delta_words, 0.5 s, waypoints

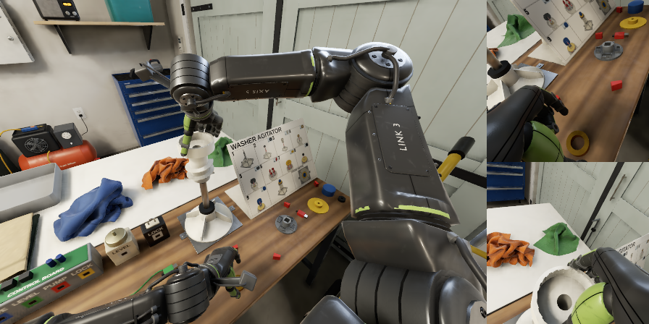R -134 250 450, -32 94 9, 27 0 96, 96, tips 14 -10 123, 20 102 125, 4 99 126, -13 96 122, -28 96 106. L -17 545 232, 33 94 1, -1 1 -100, 47, tips 15 -4 124, 15 -89 126, 6 -43 74, -10 -40 66, -21 -39 60. Base. Head -37 35. Camera 1401, 0 58 81, 100 0 0

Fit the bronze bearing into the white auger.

R down 96 near 1 tipaway 0 close 15t501532504i498487503m501490500r501497500l500500500 L right 0t500500499i500500500m500500500r500500500l501500500 B500500500
